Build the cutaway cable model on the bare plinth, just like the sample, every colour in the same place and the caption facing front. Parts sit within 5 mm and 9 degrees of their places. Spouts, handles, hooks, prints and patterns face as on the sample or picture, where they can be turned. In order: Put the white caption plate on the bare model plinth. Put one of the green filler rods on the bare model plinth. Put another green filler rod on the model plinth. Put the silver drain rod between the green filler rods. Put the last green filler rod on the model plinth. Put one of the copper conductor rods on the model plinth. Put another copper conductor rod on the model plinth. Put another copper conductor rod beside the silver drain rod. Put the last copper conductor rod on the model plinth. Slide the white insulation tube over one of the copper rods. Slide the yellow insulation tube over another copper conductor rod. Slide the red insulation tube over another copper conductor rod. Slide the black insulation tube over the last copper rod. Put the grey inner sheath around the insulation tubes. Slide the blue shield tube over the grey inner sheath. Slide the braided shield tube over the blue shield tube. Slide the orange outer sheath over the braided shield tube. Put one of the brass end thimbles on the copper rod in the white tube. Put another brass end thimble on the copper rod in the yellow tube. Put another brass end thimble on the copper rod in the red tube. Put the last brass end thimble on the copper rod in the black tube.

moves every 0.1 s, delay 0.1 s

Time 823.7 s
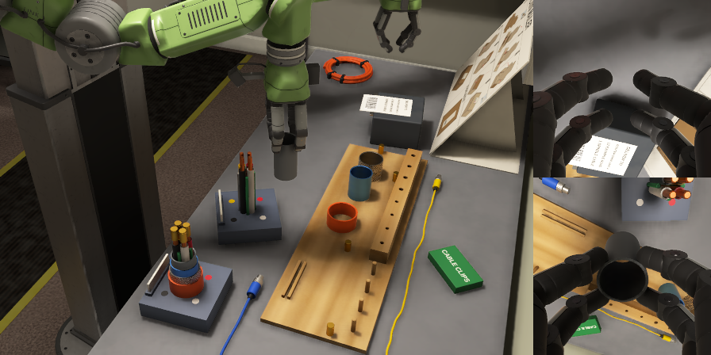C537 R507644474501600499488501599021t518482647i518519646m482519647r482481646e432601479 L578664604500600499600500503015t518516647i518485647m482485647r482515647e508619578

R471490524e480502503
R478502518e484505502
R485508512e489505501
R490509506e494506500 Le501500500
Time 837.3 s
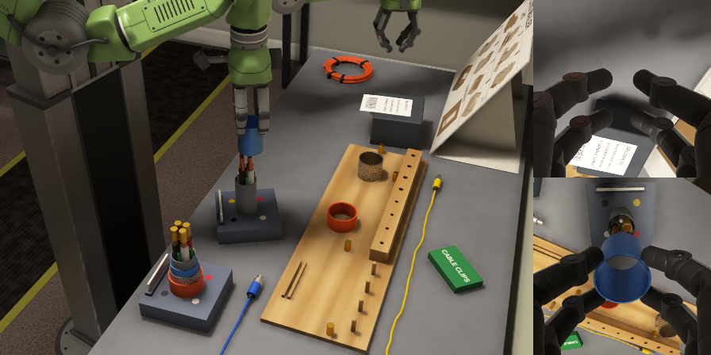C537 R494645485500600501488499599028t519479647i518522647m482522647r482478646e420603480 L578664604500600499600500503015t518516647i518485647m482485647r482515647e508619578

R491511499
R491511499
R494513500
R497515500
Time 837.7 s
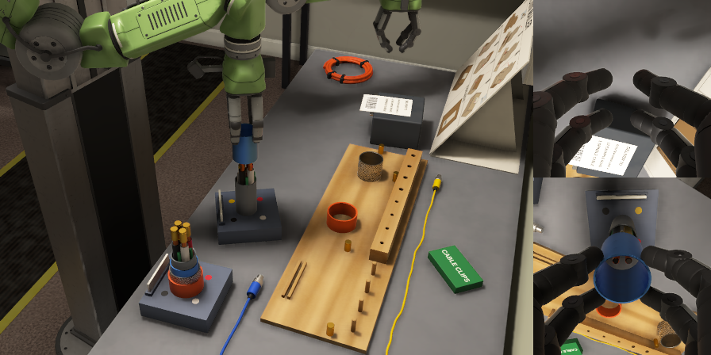C537 R491650485500600500488500599028t519479647i518522647m482522647r482478646e416605480 L578664604500600499600500503015t518516647i518485647m482485647r482515647e508619578

R499517500
R499517499
R499516500
R498514500
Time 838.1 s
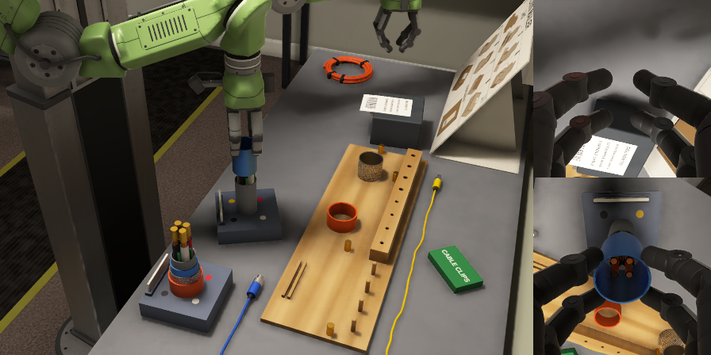C537 R491657485499600500488500599028t519479647i518522647m482522647r482478646e416608480 L578664604500600499600500503015t518516647i518485647m482485647r482515647e508619578

R498510500
R498508499
R499506500
R499506500
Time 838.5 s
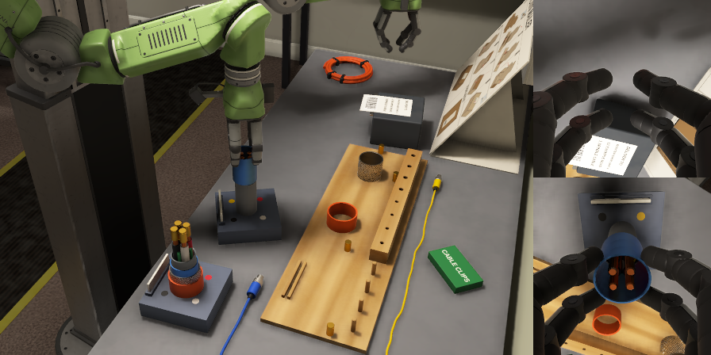C537 R491662485500600500488500599028t519479647i518522647m482522647r482478646e415610480 L578664604500600499600500503015t518516647i518485647m482485647r482515647e508619578

R499508500
R499511499
R498515499
R498519499
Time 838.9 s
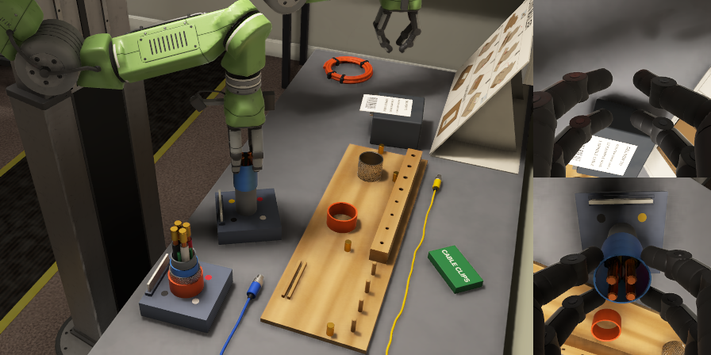C537 R491665485500600500488500599028t519479647i518522647m482522647r482478646e415612480 L578664604500600499600500503015t518516647i518485647m482485647r482515647e508619578

R499522500
R499523500
R498520500
R499517500
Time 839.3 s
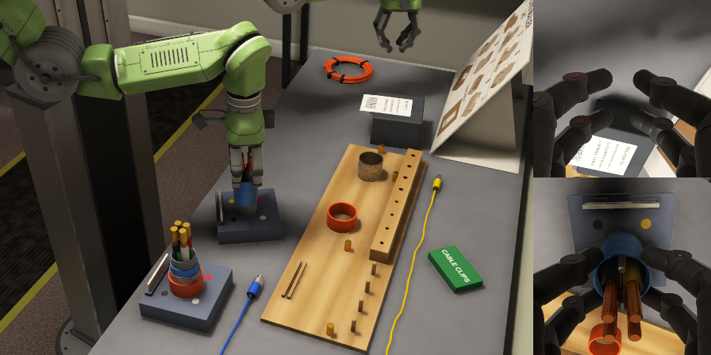C537 R491675485499600500488500599028t519479647i518522647m482522647r482478646e414615480 L578664604500600499600500503015t518516647i518485647m482485647r482515647e508619578

R499512500
R498508500
hold
hold
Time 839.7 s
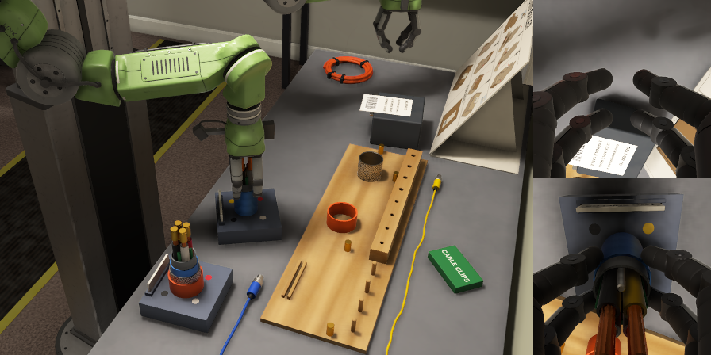C537 R491680485500600500488500599028t519479647i518522647m482522647r482478646e414616480 L578664604500600499600500503015t518516647i518485647m482485647r482515647e508619578

hold
Rt500503499i500496499m500496499r500503499 L499494500
Rt501500500i500499500m500499500r500501500 L499490499501500500500
Rt500499500i500501500m500501500r500499500 L499488499
Rt500498500i500502500m500502500r500498500 L498489499
